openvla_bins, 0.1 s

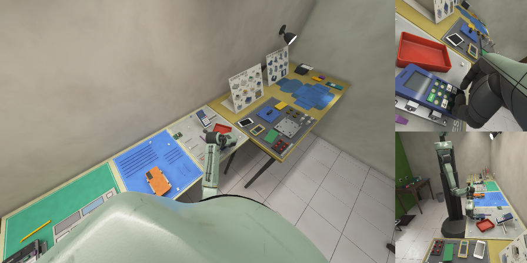R 195 94 903, 9 57 82, 84 -49 25, 4, tips 22 40 127, 24 74 131, 8 52 90, -14 48 79. Base. Head 40 52. Camera 806, 0 -62 -78

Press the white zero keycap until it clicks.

129 132 133 128 128 128 11 128 128 128 128 128 128 128 128 128 128 128 128 128 128 128 128 128
